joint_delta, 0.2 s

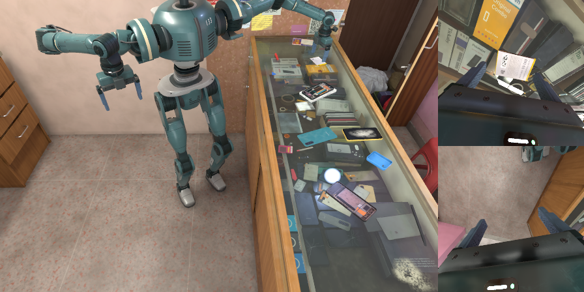R joints 31 106 -10 126 -66 99 -148, 285 -387 261, 0 0 -100, 0 100 0, 110. L joints 78 106 -105 59 106 -70 -152, 145 764 38, -1 0 -100, 98 -20 -1, 100. Torso joints 461. Base. Camera 1177 -512 882, -60 35 -72, 51 86 -2

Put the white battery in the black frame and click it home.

R501500499500500500500500 L503478464483524526492500 B500500500
